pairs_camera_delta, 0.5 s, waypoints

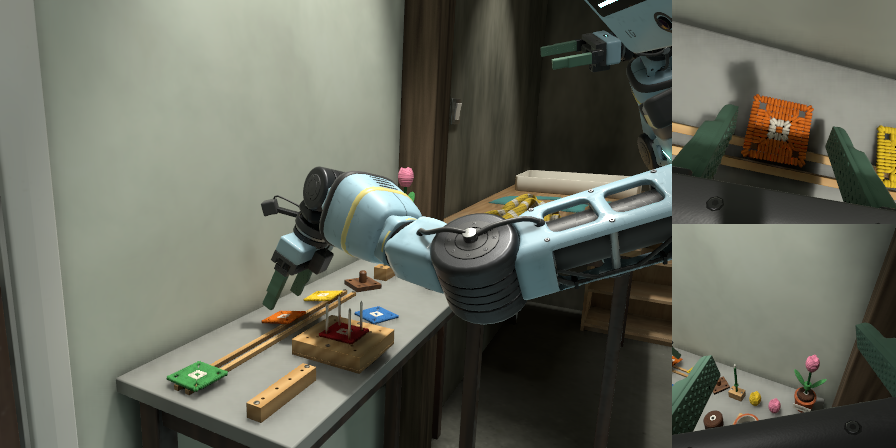R 466 -360 1147, -97 12 22, 14 -49 86, 110. L -89 121 920, -40 83 39, 49 -17 85, 72. Camera 362, 1 -98 -21

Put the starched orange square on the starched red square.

R: position x=+0 y=+0 z=+0 | L: position x=-2 y=+29 z=+5 rotation rx=+0.5 ry=-0.2 rz=+1.0
